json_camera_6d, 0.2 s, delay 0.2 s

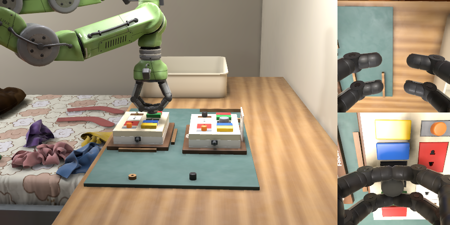R -48 -2 1294, 1 97 26, -100 -1 8, 0, tips 19 -6 129, 18 4 130, -18 4 130, -18 -6 131. L -63 -256 1566, 2 96 27, 10 -27 96, 26, tips 18 21 131, 18 -21 131, -18 -20 130, -18 21 131. Base. Camera 430, -2 -96 -27
{"right": {"position": [-0.048, -0.002, 1.294], "rotation": [-0.082, 0.258, -0.963, -0.996, -0.007, 0.083], "gripper": 0.000, "thumb": [0.019, -0.006, 0.129], "index": [0.018, 0.004, 0.130], "middle": [-0.018, 0.004, 0.130], "ring": [-0.018, -0.006, 0.131]}, "left": {"position": [-0.063, -0.256, 1.566], "rotation": [-0.995, -0.007, 0.104, 0.102, -0.267, 0.958], "gripper": 0.026, "thumb": [0.018, 0.021, 0.131], "index": [0.018, -0.021, 0.131], "middle": [-0.018, -0.020, 0.130], "ring": [-0.018, 0.021, 0.131]}, "base": [0.000, 0.000, 0.000]}

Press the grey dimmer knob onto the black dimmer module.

{"right": {"position": [-0.047, 0.008, 1.303], "rotation": [-0.084, 0.265, -0.960, -0.996, -0.006, 0.086], "gripper": 0.000, "thumb": [0.019, 0.002, 0.124], "index": [0.018, -0.010, 0.121], "middle": [-0.018, -0.010, 0.120], "ring": [-0.018, 0.009, 0.121]}, "left": {"position": [-0.063, -0.256, 1.565], "rotation": [-0.995, -0.006, 0.103, 0.101, -0.266, 0.959], "gripper": 0.027, "thumb": [0.018, 0.021, 0.131], "index": [0.018, -0.021, 0.131], "middle": [-0.018, -0.020, 0.130], "ring": [-0.018, 0.021, 0.131]}, "base": [0.000, 0.000, 0.000]}
